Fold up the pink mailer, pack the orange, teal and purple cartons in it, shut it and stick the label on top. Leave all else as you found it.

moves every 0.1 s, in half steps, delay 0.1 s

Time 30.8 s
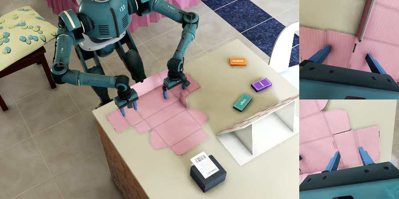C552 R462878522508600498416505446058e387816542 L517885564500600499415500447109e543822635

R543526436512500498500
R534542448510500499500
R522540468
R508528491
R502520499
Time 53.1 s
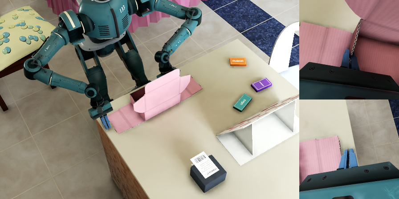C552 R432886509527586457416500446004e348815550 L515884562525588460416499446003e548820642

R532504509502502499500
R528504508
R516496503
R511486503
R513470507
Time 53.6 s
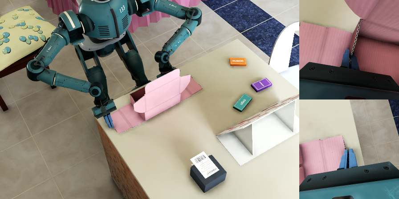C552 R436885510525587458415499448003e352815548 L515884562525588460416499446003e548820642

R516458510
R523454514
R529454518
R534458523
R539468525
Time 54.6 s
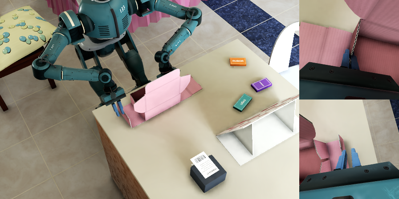C552 R451868519526587458415500447024e362809545 L515884562525588460416499446003e548820642

R526474515502500499518e518480497
R528480516
R531486520500500500517
R537490524
R542494527500498500515
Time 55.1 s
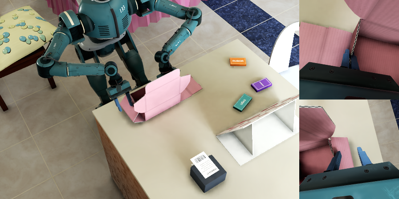C552 R458863524526587458415500447054e368805544 L515884562525588460416499446003e548820642

R547502529
R552510532500500500505
R546520528
R538526522
R522530510
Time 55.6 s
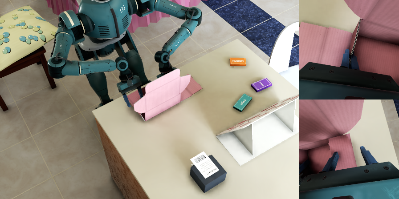C552 R470865532526586457415500447068e381805543 L515884562525588460416499446003e548820642

R509532501
R499534496
R499536496502500499494
R499534496
R499530496500500500463
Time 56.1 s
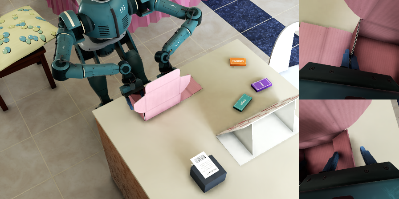C552 R472873533527587458415501447063e384809542 L515884562525588460416499446003e548820642

R502524499
R504514501
hold
hold
hold
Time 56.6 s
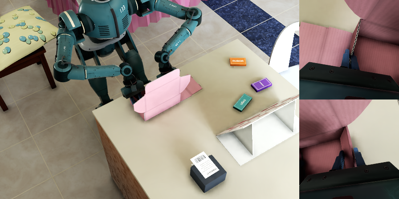C552 R473876533527586458415501447030e386812542 L515884562525588460416499446003e548820642

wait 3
R496516495501500502489
R494532495501500502484
R492538494
R497538497501500502491
R497530497501500502492
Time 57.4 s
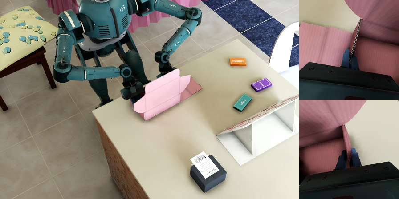C552 R472879533527586457415501447016e385813542 L515884562525588460416499446003e548820642

R500522500503500501500
hold
hold
R503520501503500501497
R500524500
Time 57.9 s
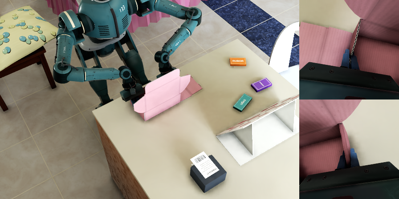C552 R471881532527586457415500447010e385814542 L515884562525588460416499446003e548820642

R500532500
R500540500503502501500
R500542500
R498544501
R498544501
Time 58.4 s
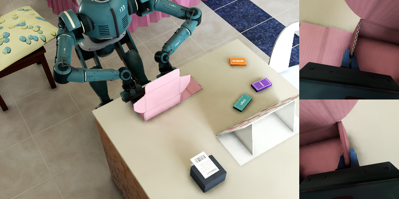C552 R471883532528586457415500447009e385815542 L515884562525588460416499446003e547820642

hold
hold
hold
R502522499 L500516500499498498521
R505512503 L500506500
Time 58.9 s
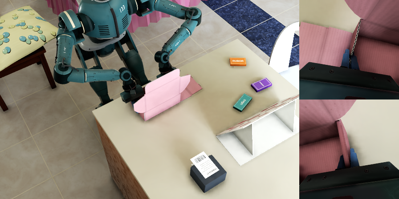C552 R471884532527587458415500447009e385816542 L515884562525588460416499446003e547820642

R505508503 L501470502
L503426501
Re504504501 L507400502e507446510
L514406510499500498483
L539428525
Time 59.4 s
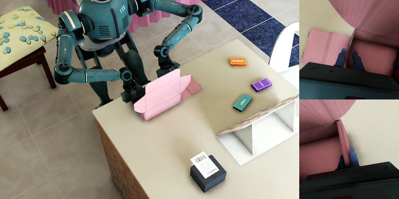C552 R471884533526587458415500447009e385816542 L516871562526588460416499445024e548813643

L562456544
L577482553
L582502556500502500500
L582522554e519506588
Re506496500 L578536549497502499500
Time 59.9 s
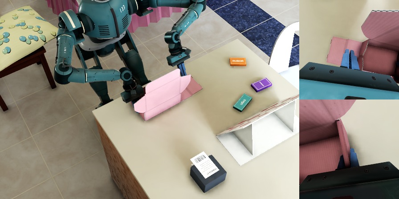C552 R471884533526587459415500447009e385815542 L532861574526587459416500446003e555809662

L573554540
L564572532
L558582526
R502508499 L551580522
L531562513499500498500
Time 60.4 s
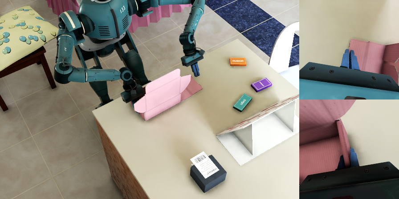C552 R471884533526587459415500447009e386814542 L550876584526587458415499447003e557815678

L511538503
L502522499
L500516500
L500512500
hold
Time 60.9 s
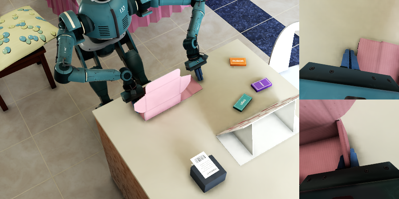C552 R471884533526587459415501447009e386814542 L554885585527586457415500447003e557819680

hold
L500512500503500501500
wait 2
R502512499 L491510492
R502514499 L483506484e500498479
L477506480501502502500e500494473
L477504480e500498479
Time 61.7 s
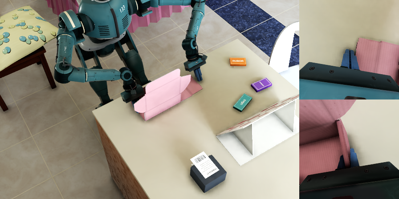C552 R471884533526587458415500447009e386814542 L553885584527586458415500447003e557818678

L486498488
L491486492
L489470491
L484458488
L476454484
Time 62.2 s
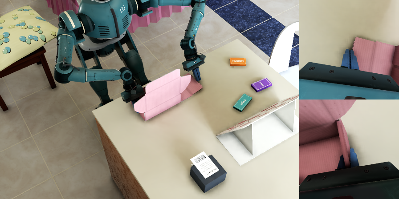C552 R471884533526587458415500447009e386814542 L551881582527587458416501446002e557817676

L471454482
L464460478
L460468473
L455486470
L454502466499502503514e497496455
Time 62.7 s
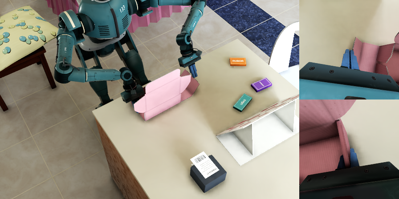C552 R471884533526587458415500447009e386814542 L544870578528586458416501446002e557814672

L459496471e494492462
L465474475501500502522e493486464
L471466480
L474472483500500500518
L474480483
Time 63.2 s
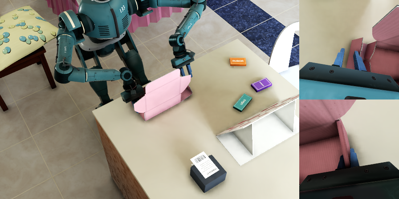C552 R471884533526587458415500447009e386814542 L535865572526587458415500447033e555811662

L468484478500500500517
L463490474
L459496471500500500515
L454502468
L452508467500500500505e480498450
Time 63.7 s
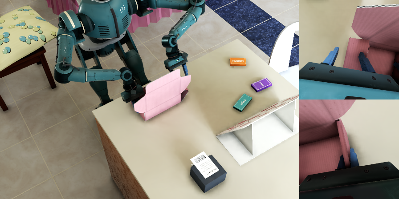C552 R471884533526587458415500447009e386814542 L525862566527587458415500447065e553810653

L454518468e479498452
L463526474
L478530484
L496534495
L504534501
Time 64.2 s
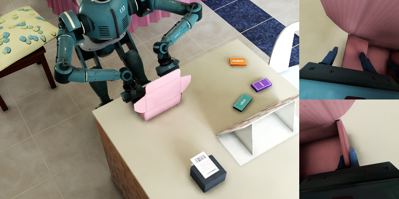C552 R471884533526587458415500447009e386814542 L515867560527586458415500447068e548811642

L507536502500500500494
L504534501
L502532499500502500462
L499524498
L497512497
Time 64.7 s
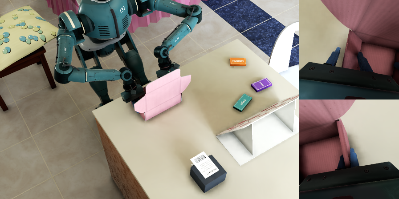C552 R471884533526587459415501447009e386814542 L515875560526586457415499448049e548815642

L496502495
hold
L502500499502498499497
hold
L499500498500500500500
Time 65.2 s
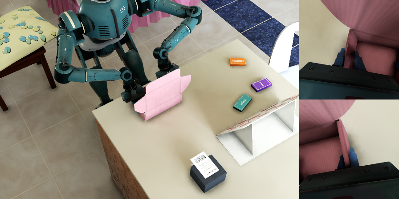C552 R471884533526587459415500447009e386814542 L515876560527587458415500447028e547816641

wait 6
L499500498
hold
hold
hold
L502516499500500500490
L504532501500500500490
L503536503503500501490
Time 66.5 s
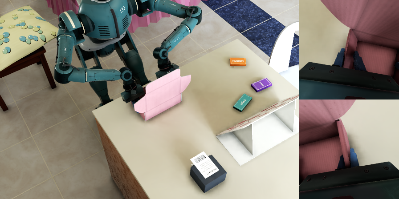C552 R471884533526587459415501447009e386814542 L515876560527586457415500447027e547816641

L501538502503500501490
L501534502503500501490
L496528499
hold
hold
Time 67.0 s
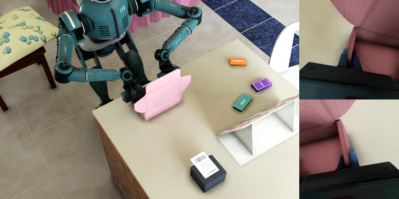C552 R471884533526587459415500447009e386814542 L516879560527586457415500447014e548818643

hold
L493516498503500501490
hold
L491516497502500499497
L492520496
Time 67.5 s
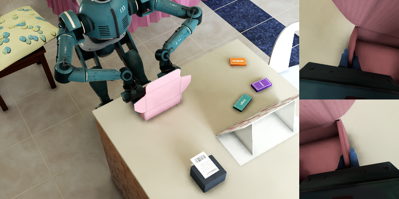C552 R471884533526587458415500447009e386814542 L517880561526586457415499447009e548819643

L492524496
L493532498e496508493
L493540498e496510493
L496548499
L496548499503500501503
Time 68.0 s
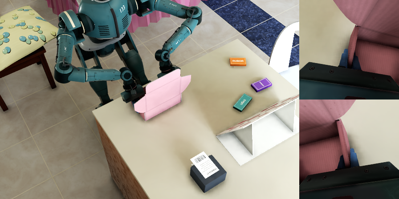C552 R471884533526587459415500447009e386814542 L517881561527586456415500447010e548819643

L496544499503500501497
L497536499502498499496
L497534499
hold
L497534499501500497497
L497534499501500497505
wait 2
L497538499
L497542499
L497544499
hold
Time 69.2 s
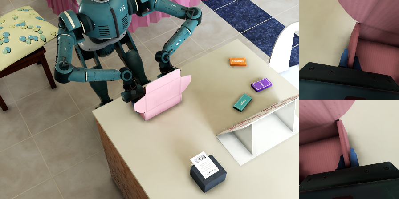C552 R471884533526587459415500447009e386814542 L517883561526587457415499447010e548820642

hold
L497548499
L497552499
L497554499
hold
hold
L497556499
L497560499
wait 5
L499540498
L500520500499500498490
L500506500
L500494500
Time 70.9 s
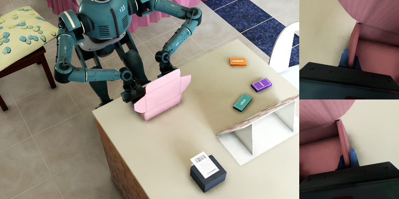C552 R471884533526587459415501447009e386814542 L516883561525587458415499447010e548820643

L499492498499500498495
hold
hold
hold
L499498498
hold
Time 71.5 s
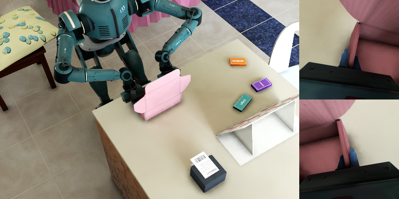C552 R471884533527587459415501447009e385814542 L517882561526587459415501447009e548819642

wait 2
L501506497e500496500
L501514497
L502518499
L502520499497500499500
L503526501
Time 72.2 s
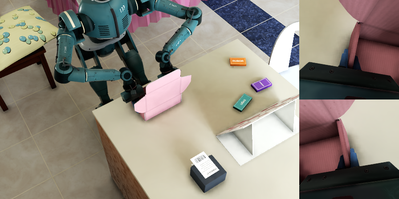C552 R471884533526587459415501447009e386814542 L517883561525587458415499447009e548819643

L503532501
hold
hold
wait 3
L501504497500500500500
hold
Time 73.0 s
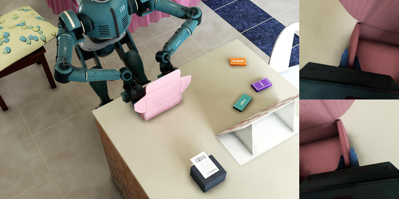C552 R471884533526587459415501447009e386814542 L517883561525587458415499447009e548819643

hold
hold
L499502498
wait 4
L500502500500500500507
hold
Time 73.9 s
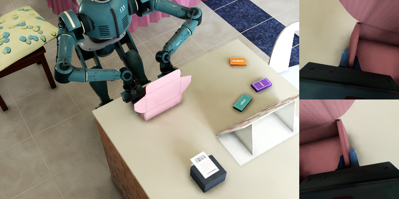C552 R471884533526587458415500447009e386814542 L517883561525587458415499448009e548819643

L502512499
L502532499497500497500
L504542501
L505548503
L505548503
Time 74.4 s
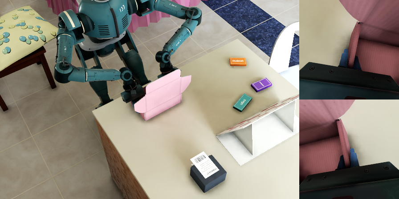C552 R471884533526587459415501447009e386814542 L517883561525587458415499447010e548820643

hold
hold
hold
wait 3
R502502499497500499517 L500516500499500496517
R502486499 L497484497
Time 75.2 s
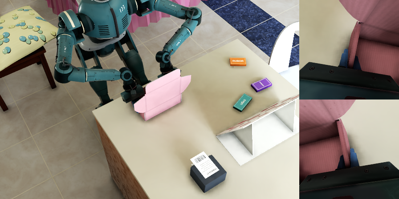C552 R471884533526587459415501447010e386814542 L517883561525588459415499448010e548820643

R500446500 L496444495e502470499
R497406499 L497412499494498495540e506454505
R483394499 L501402510497500499540
R466406500 L505412524503504503533
R436430497 L511432549515510508500
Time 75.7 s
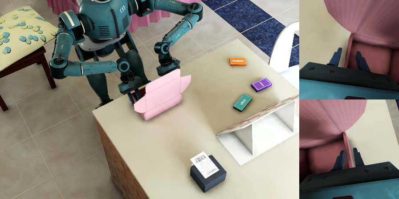C552 R469865532527587458415501447026e382806543 L516865562525587458415500448049e549812643

R413456496 L515454575526516511500
R398476496 L518474591531520513500
R394488497501500502500 L520490598531522513500e519486567
R392492496 L521498602531522513500
R401494497e395508541 L521498602532520515500
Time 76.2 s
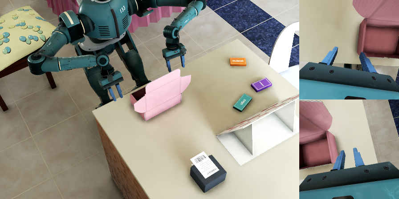C552 R445855532527587458415501447026e358802547 L521856584511597477407502463068e554806659

R439496498 L521498602534520515500
R481502500 L521498594531520513500
L515502560519512509500
hold
hold
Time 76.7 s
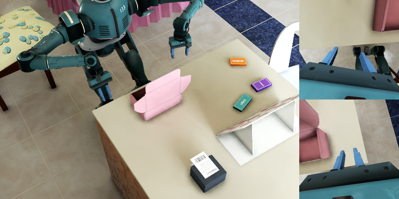C552 R434854532527587458415500447026e344804552 L526855605500600499403499477068e557806674

L500502500502500499500
R500500500
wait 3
R498500501
hold
hold
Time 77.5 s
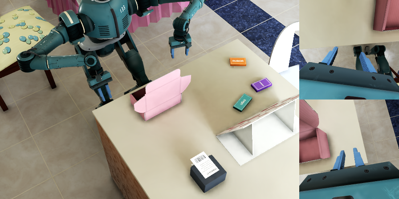C552 R434854531526587458415500447026e344804553 L526855605500600500403500477068e557806674

hold
B500501498
B499504491
B497509482
R500500500 L500500500 B495514472
B494519463
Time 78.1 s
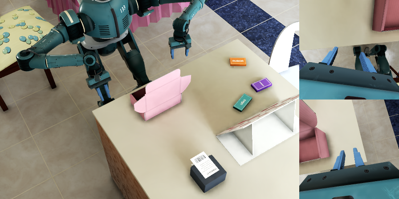C552 R431854533525587457414500450026e342804556 L526855603500600500402500480068e558806672

B494523454
B493527446
B492530439
B491533433
B491535429
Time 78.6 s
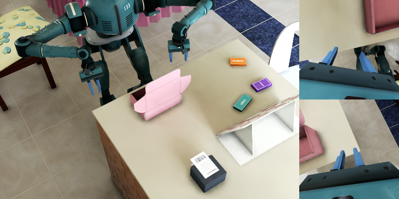C552 R418854543517587453406500466026e334804582 L524855595500600500400500497068e568806657

B491537425
B491538423
B491538424
B490539423
B490537426
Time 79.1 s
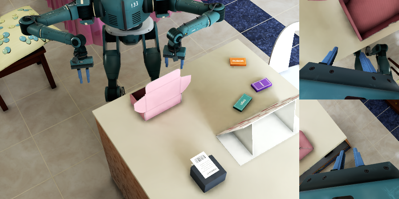C552 R401854562504587450400501493026e332804623 L517855584500600500403500525068e577806630

B491535429
B492534432
B492531438
B493528443
B493524451
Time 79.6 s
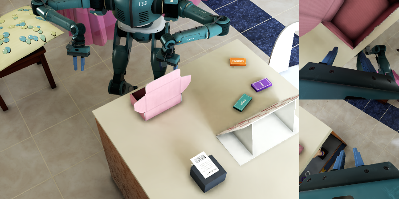C552 R391854586490587451402500521026e342804667 L508855574500600500414500551068e578806601

B494520460
B495515468
B497511477
B498506487
hold
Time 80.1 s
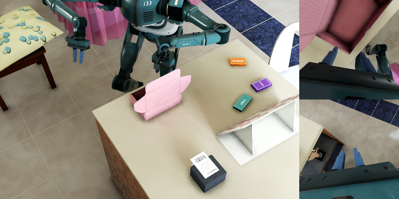C552 R388854597484587453406500533026e348804681 L503855571500600500421500561068e576806591

hold
hold
hold
L542500520
L583500539
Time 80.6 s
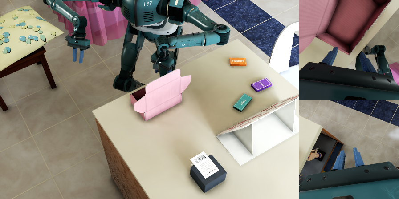C552 R388854598483587453406500534026e349804682 L503855571500600500422500562068e576806590

L601500548
L600500546500502500500
L602502538
L605504528
L606510505
